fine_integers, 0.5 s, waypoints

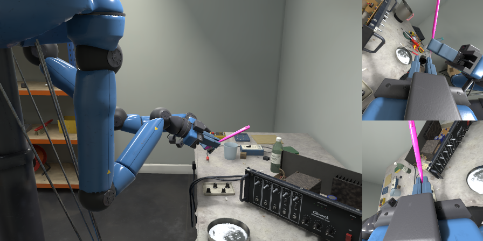R 486 -255 1013, 77 -43 -47, -62 -64 -44, 6. L 497 -211 979, -41 -90 -17, -72 20 67, 18. Base. Camera -277 -909 1393, 65 71 -28, 74 -67 0
48623,-25489,101271,-23326,13247,-16120,556,49665,-21123,97886,14223,-10262,2894,1833,0,0,0

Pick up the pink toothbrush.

48309,-25269,100409,-24175,13404,-14706,1,49720,-21095,98010,8401,-16561,9714,0,12,-5,-2
